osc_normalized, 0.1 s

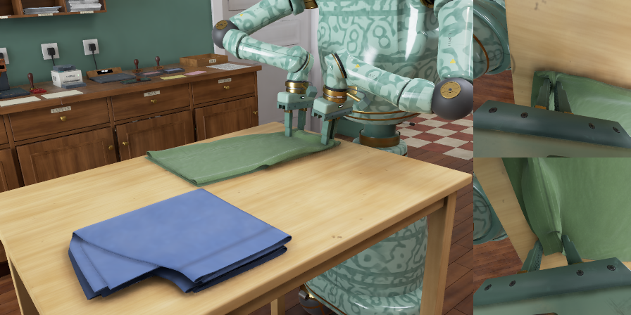R 273 -102 15, 9 1 -100, 100 1 9, 39. L 277 39 23, 0 -18 -98, 100 2 0, 10. Base. Camera 1154 877 406, -53 -78 -34, -82 57 -5

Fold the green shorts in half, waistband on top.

[0.002, 0.000, -0.001, 0.007, -0.011, 0.001, 0.37, 0.000, 0.000, 0.000, 0.000, 0.000, 0.000, 0.90, 0.000, 0.000, 0.000]
